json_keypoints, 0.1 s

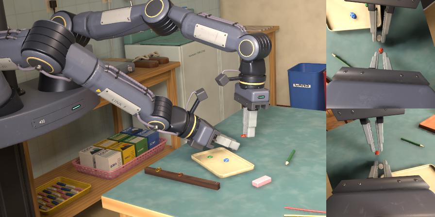R 652 120 795, 58 63 -51, 73 -68 0, 14. L 681 163 818, -7 -7 -100, -73 69 0, 12. Camera 1136 -944 1254, -52 80 -29, 85 52 -8
{"right": {"points": [581.5, 44.2, 856.4, 639.2, 131.2, 794.8, 664.0, 108.0, 794.7]}, "left": {"points": [689.1, 170.9, 937.2, 669.3, 173.4, 817.8, 692.3, 151.8, 817.7]}}

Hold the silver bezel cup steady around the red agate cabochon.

{"right": {"points": [581.6, 44.5, 855.7, 639.5, 131.1, 793.9, 663.5, 108.7, 793.8]}, "left": {"points": [686.6, 162.5, 932.7, 667.1, 164.7, 813.3, 689.5, 143.6, 813.2]}}
